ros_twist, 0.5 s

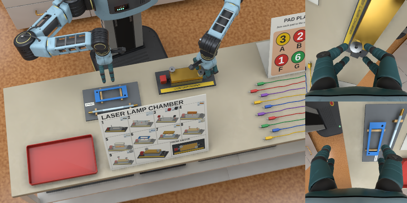R 348 -196 935, 1 0 -100, 98 -21 1, 112, tips 19 -66 131, 19 66 131, -19 66 131, -19 -66 131. L 500 197 892, 0 0 -100, -97 -23 0, 35, tips 19 25 131, 19 -26 132, -19 -25 131, -19 25 131. Base. Camera 1239 -310 2625, -36 13 -92, 36 93 -1

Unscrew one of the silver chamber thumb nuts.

right_twist: {linear: {x: 0.000, y: 0.000, z: 0.000}, angular: {x: 0.00, y: 0.00, z: 0.00}}
right_gripper: {position: 0.112}
right_thumb: {thumb_x: 0.000, thumb_y: 0.000, thumb_z: 0.000}
right_index: {index_x: 0.000, index_y: 0.000, index_z: 0.000}
right_middle: {middle_x: 0.000, middle_y: 0.000, middle_z: 0.000}
right_ring: {ring_x: 0.000, ring_y: 0.000, ring_z: 0.000}
left_twist: {linear: {x: 0.021, y: -0.006, z: -0.001}, angular: {x: 0.01, y: -0.01, z: -1.13}}
left_gripper: {position: 0.035}
left_thumb: {thumb_x: 0.000, thumb_y: 0.000, thumb_z: 0.000}
left_index: {index_x: 0.000, index_y: 0.000, index_z: 0.000}
left_middle: {middle_x: 0.000, middle_y: 0.000, middle_z: 0.000}
left_ring: {ring_x: 0.000, ring_y: 0.000, ring_z: 0.000}
cmd_vel: {linear: {x: 0.000, y: 0.000}, angular: {z: 0.000}}
